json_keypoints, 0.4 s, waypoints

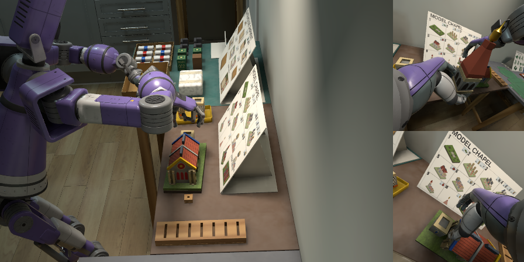R 468 -265 149, -1 0 -100, 78 -62 -1, 68, tips 15 5 124, 24 88 125, 6 88 126, -9 40 66. L 429 -80 151, -57 -59 -57, -72 70 0, 38, tips 13 -18 124, 24 -71 125, 6 -72 125, -9 -34 67. Base. Camera -423 -1512 1166, 49 66 -57, 77 -63 -7
{"right": {"points": [468.5, -265.7, 269.0, 433.3, -238.0, 149.3, 502.4, -292.8, 148.8], "thumb": [14.8, 4.7, 124.4], "index": [23.7, 87.7, 125.3], "middle": [6.1, 88.0, 125.7], "ring": [-9.5, 39.5, 66.0]}, "left": {"points": [498.2, -9.4, 219.6, 408.5, -59.4, 151.1, 450.2, -100.0, 150.8], "thumb": [13.5, -18.0, 124.4], "index": [23.9, -70.8, 125.4], "middle": [5.9, -71.7, 124.6], "ring": [-9.4, -33.6, 66.5]}, "base": [0.0, 0.0, 0.000]}

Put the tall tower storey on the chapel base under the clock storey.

{"right": {"points": [415.0, -324.9, 309.6, 373.4, -309.1, 189.8, 455.5, -341.0, 189.4], "thumb": [14.9, 5.4, 124.4], "index": [23.3, 88.2, 125.3], "middle": [6.0, 88.1, 125.7], "ring": [-9.5, 39.2, 66.1]}, "left": {"points": [517.5, -79.7, 229.7, 432.9, -135.3, 161.6, 464.6, -165.5, 161.0], "thumb": [17.2, -46.1, 117.4], "index": [21.7, -56.9, 122.0], "middle": [6.1, -59.8, 120.8], "ring": [-9.4, -33.6, 66.6]}, "base": [-0.2, 0.0, 0.000]}
